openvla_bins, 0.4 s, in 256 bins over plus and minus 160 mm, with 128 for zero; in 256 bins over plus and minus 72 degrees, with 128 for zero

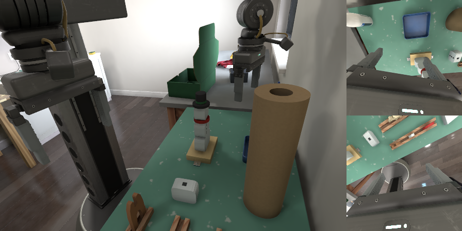R -167 35 332, 10 87 48, -57 44 -69, 110. L 225 -77 580, 10 87 48, -66 42 -63, 110. Base. Camera 422, -10 -87 -48

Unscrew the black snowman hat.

128 128 128 128 128 128 255 113 121 121 136 191 162 162 128 128 128
